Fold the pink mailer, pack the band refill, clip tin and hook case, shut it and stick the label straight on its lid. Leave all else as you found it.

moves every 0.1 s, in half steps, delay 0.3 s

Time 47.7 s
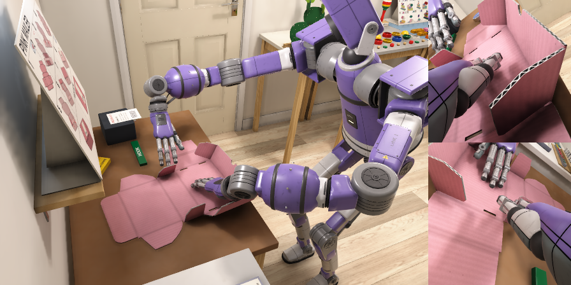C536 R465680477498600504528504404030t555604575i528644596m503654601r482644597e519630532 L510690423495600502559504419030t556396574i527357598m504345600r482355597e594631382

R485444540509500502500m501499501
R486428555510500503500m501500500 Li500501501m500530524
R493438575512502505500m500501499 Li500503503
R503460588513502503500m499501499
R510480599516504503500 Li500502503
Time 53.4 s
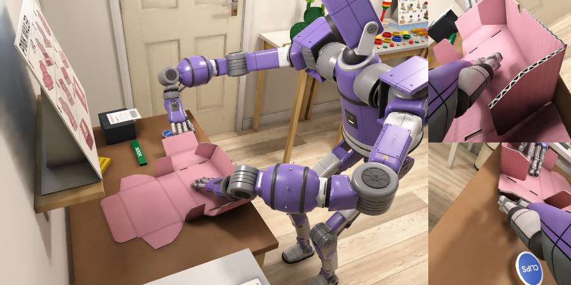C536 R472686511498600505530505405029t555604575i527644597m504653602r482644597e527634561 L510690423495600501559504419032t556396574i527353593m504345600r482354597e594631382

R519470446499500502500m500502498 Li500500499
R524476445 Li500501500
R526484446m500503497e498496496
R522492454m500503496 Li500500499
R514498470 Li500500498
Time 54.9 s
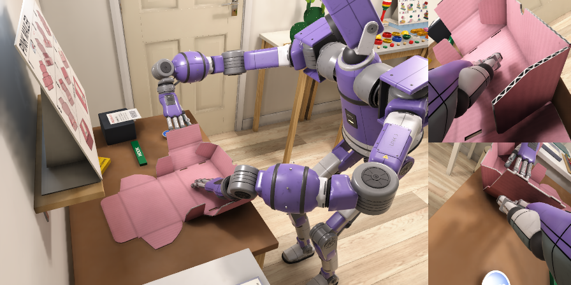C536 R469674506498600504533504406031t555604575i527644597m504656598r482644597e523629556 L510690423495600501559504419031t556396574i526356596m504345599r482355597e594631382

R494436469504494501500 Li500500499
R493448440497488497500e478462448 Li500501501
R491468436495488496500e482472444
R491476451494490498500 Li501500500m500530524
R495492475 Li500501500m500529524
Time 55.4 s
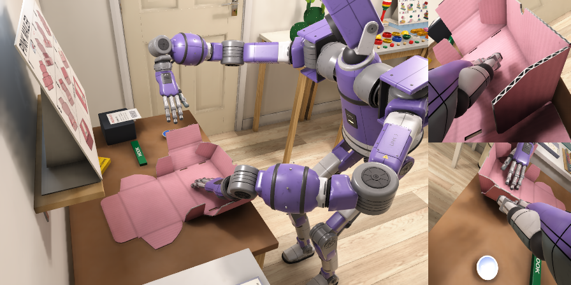C536 R466656512495599512533513406029t555604575i527644597m504653602r482644597e521620556 L510690423495600501559504419031t556396574i527355595m504345600r482355597e594631382

R495498491 Li500500499
hold
Li500501500
Li500500499
Li500501499
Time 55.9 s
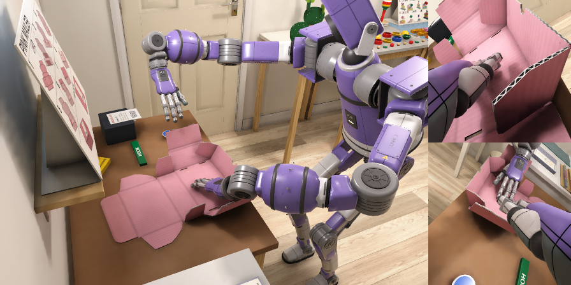C536 R465650502496600508540509409029t555604575i527644596m504653602r482644597e518616546 L510690423495600501559504419031t556396574i527356597m504345600r482355597e594631382

R497504500 Li500500498
R497506500 Li500500498
Li500499497
Li500498496
Li500498496
Li500498495
Rt504498501i500498503m500500501 Li500497494
Rt519481511i499490511m500494507r500493508 Li500497493
Rt522452530i498480519m501479517r502450524 Li500496492
Rt500424544i498472521m502463521r506408504 Li500500499
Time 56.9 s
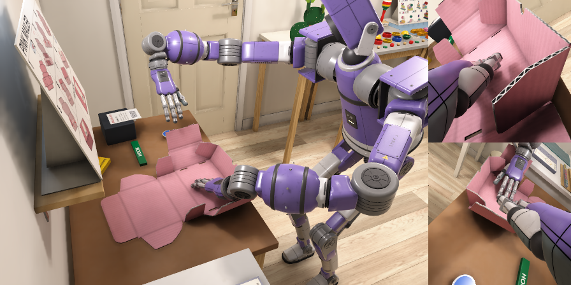C536 R465651502496600508540509409029t555604575i527644596m504653602r482644597e518616546 L510690423496600501559504419031t556396574i527355596m504345599r482355597e594631382

Rt457409540i498474517m502462516r507408464 Li500502504
Rt445428522i499481509m501476507r506446451 Li500505508m500530525r500500501
Rt457458505i499491504m500488502r502485467
Rt481481497r501498490 Lr500501502
Rt489492498r500500494 Lm500531525
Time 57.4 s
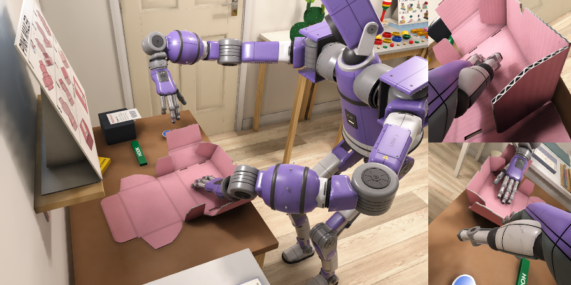C536 R465651502496600508540509409070t563532619i525615621m506618623r488554604e518616547 L510690422495600501559504419033t556396574i527353591m504344599r482355597e594631382

Rt493500500i500497501m500499500r500501495 Lr500500501
R493502486497500500500t495508501i500491501m500494500 L506530502485500480500r500501501
R491502467495498503500t498512501i500489501m500488500 L502520510485496480500i500502502r500502502
R492504452493498505500t500512500i500488500m500488500 L495496522484494479500r500504504
R493504448492498506500t500510500i500489500m500488500 L486470533484492482500i499500500r500498497
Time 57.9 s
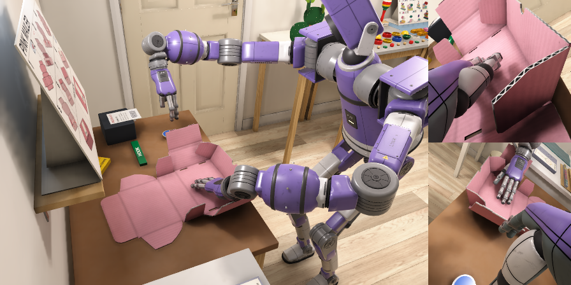C536 R465651502496600508540509409096t517488623i524605624m506606625r490540568e518616546 L510690422495600501559504419031t556396574i527356596m504344599r482355597e594631382

R492504447492498506500t500511500i500489500m500488500 L483456533i500499499m499524517
R492500450492498506500t500514500i500489500m500488500 L487454523487498487500m499513509
R495500449494496508500t500513500i500489500m500488500 L493464518m500503502
R496500448494496508500t500511500i500488500m500488500 L500484526m500484490
R495502449492498506500t500509500i500493500m500488500 L507520524m500477483e491500508
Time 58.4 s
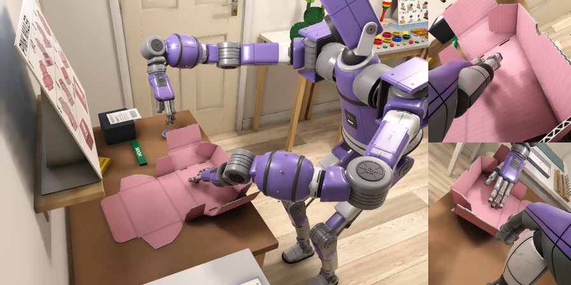C536 R463651491492600502541505409067t515506625i524587626m506589625r490540566e517617541 L508683428500600498563499422019t556396574i526357597m504368620r483359603e590627384

R493502448492498506500t501510498i500494499m500495499r500500498 L505548512m500480484e496514507
R495502449492498506500t500499500i500497500m500498500r500500499 L504558501m500489489
R495504449492498506500t500499500i500499500m500499500 L507554495
R497508451492498506500t501513497i499493499m500492498r500500499 L506548492m500499498
R497516456495498506500t500502500i500499500m500498500r500500501 L509550492r499498497
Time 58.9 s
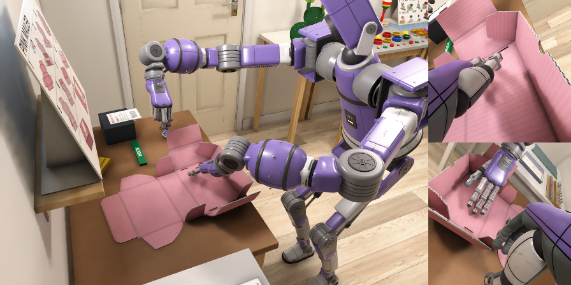C536 R462651478486599496543502410034t515523624i523572625m506572625r490541566e517617534 L508683433504600494563493423027t556396574i527357597m504352608r483358602e586625386

R499524457495496506500t500509498i500495499m500496499r500500499 L508548494
R498530462496496505500t499493502i501503501m500503502r500500501 Lm500504505
R500536462497498503500m500502501 Lm500506508r498504504
R502542466497498503500 Lm500507509r498505504
R503544468497496503500i500501500 L506530499m499508511r498505505
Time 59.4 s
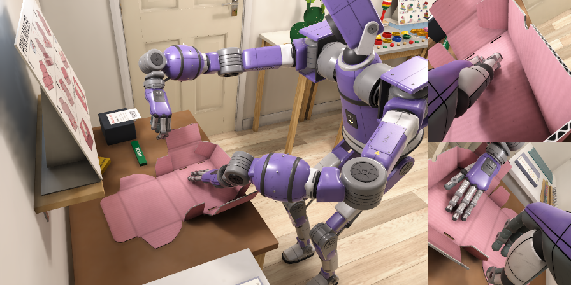C536 R461654465481598490545500411024t516529623i523568625m506568625r490540565e517618526 L508691432498600499563500423034t555396574i527353593m505340593r483352594e589630385

R502542473 Li500505506m499509512r498505504
R502540478499498504500 Lm499510513r498506505
R500540487499498504500 Li500506507m500511514r498507507
R498538493499498504500 Lm500513515r498506507
R498536493497498503500 Li500506508m500514516r498506507
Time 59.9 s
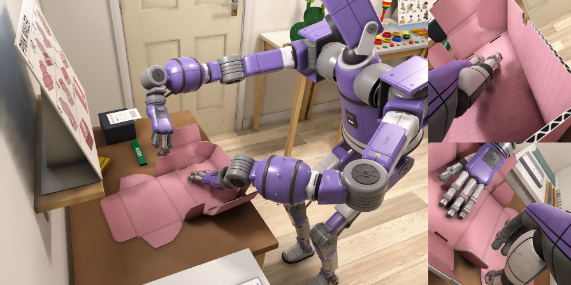C536 R462663456478597487547499412031t515524625i524570626m506570626r490541566e519623521 L508691432497600500563502423035t555396574i527353592m504340593r483352593e590631385

R498536496497498503500 Li500506508r498506507
R498534496499498504500e502512507 Li500507509m500515517r498506507
R497526497499500504500 Li500508509m500516517r498506507
R496514499 Li500507508m500516518r499506508
Li500507508m500517518
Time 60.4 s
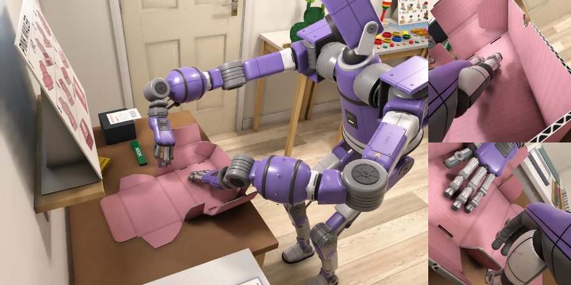C536 R463672454475596486549500413031t515524625i524570625m506570626r490541566e520628521 L508691432497600500563502423034t555396574i527354594m504341595r482354594e590631385

Li500508509m500517518r499504505
Lm500519519r499506507
R497502500 Li500509509m500519520
R495500503500498497500t500502500i500499500m500499500 Lm500520520
Rt500507500i500495500m500494500 Lm500521521r499506506
Lm500521520
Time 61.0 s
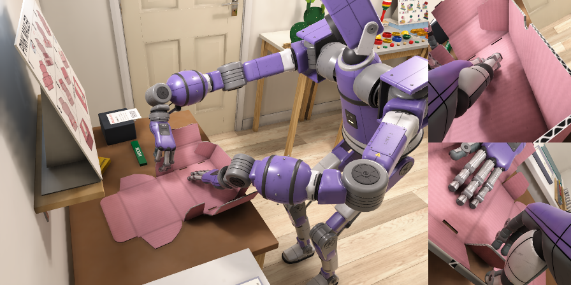C536 R463675454473595485549500413031t515524625i524570625m506570626r490541566e520629522 L508690432497600501563503423032t555396574i527356596m504343597r482355597e590631385

Rt500506500i500494500m500494500
R496502499t500505500i500494500m500494500 Lr499504504
Rt500505500i500494500m500494500
Rt500505500i500494500m500494500 Li500506506m500521519
Rt500506500i500494500m500494500
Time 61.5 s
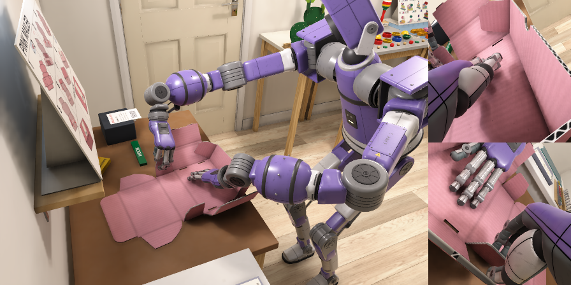C536 R462675454474595485550500413019t515530625i524565626m506564626r490541566e520629521 L508690433496600501563503423030t555396574i527357598m504344599r482356599e590631385

Rt500506500i500494500m500494500 Lm500522520r499503503
Rt500506500i500494500m500494500 Lm500524520
Rt500506498i499496498m500497498 Lm500524521
Rt501515493i498492496m500494495r500500498 Lm500525521
Rt503524489i497488494m499489493r500500497 Li500505505m500526521
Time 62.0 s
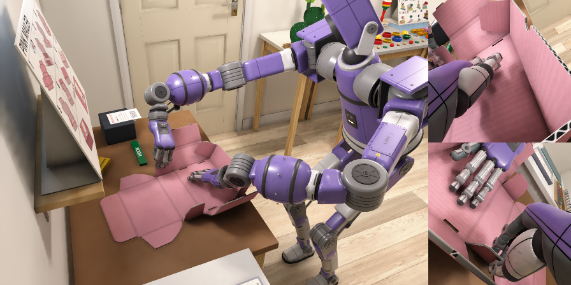C536 R462675454474595485550500413003t515537625i524556626m506555626r490541566e520628521 L507690433496600501563503423030t555396574i527357598m504344599r482356598e590631385

R502496501503500497500t503524489i497486494m499488493 Lm500526522r499502502
R513486503506500492500r500500497 Lm500526522
R521482507r500500497
R526482509i496488495 Lm500527522
R531486513m498489495r500500497 Lm500527523
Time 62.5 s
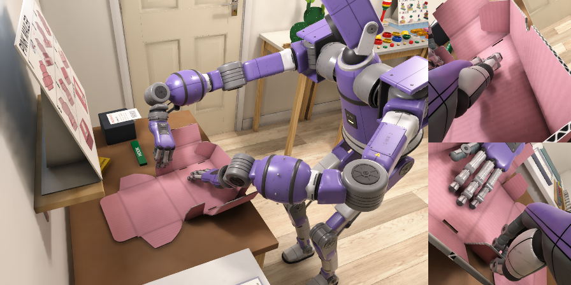C536 R463675454475596485550499413000t515541624i525555625m507554625r490541563e520628521 L507690433496600501563504423030t555396574i527358598m504345600r482356599e590631385

R535490514500500500500 Li500504505r499502502
R537496515 Lm499528523
R539502516497500500500t505524489r500501498 Lm499529524
R537510518 Li499504504
R536516519500500500500
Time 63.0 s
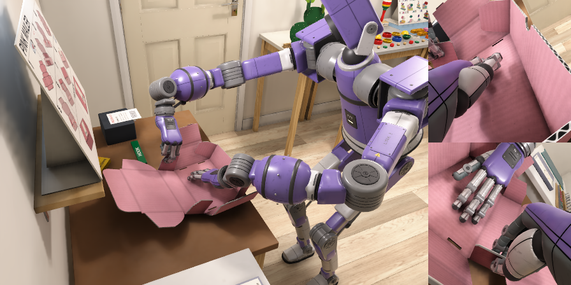C536 R469671456476596487550500413000t514540624i523553625m506553624r490541559e520631530 L507690433496600501563504422030t555396574i527357597m505345599r482356598e590631385

R532522518500500500500t507524489r500501499
R530526517500500500500
R527530517500500500500
R523534513500500500500
R515530510 Li500503503r499501502
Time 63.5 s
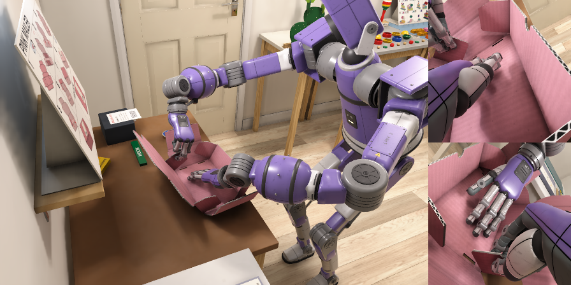C536 R478671460473595484549500413000t512540624i523553625m506553624r490542557e522636541 L507690433496600501563504423030t555396574i527357598m504345600r482356598e590631385

hold
hold
Lr500500501
Lm500530524r500502502
R497510500t508524489r500501499 L507530495r500503503
